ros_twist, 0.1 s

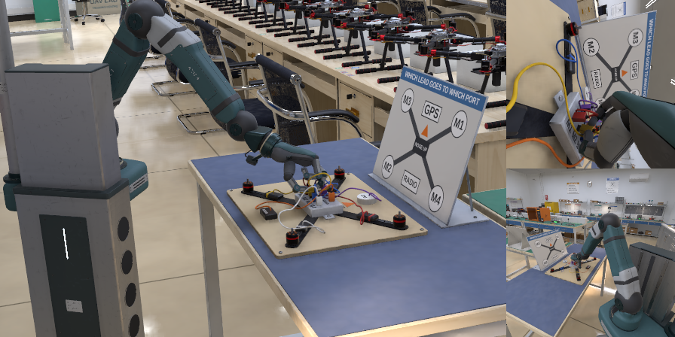R -11 -602 52, -48 -43 -77, 50 -85 16, 2, tips 17 34 107, 18 57 109, 6 45 63. Base. Camera -1808 -1079 705, 90 31 -30, 31 -95 -6

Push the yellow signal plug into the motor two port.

twist: {linear: {x: -0.010, y: -0.001, z: -0.014}, angular: {x: 0.00, y: 0.00, z: 0.00}}
gripper: {position: 0.000}
thumb: {thumb_x: 0.000, thumb_y: 0.000, thumb_z: 0.000}
index: {index_x: 0.000, index_y: 0.000, index_z: 0.000}
middle: {middle_x: 0.000, middle_y: 0.000, middle_z: 0.000}
cmd_vel: {linear: {x: 0.000, y: 0.000}, angular: {z: 0.00}}
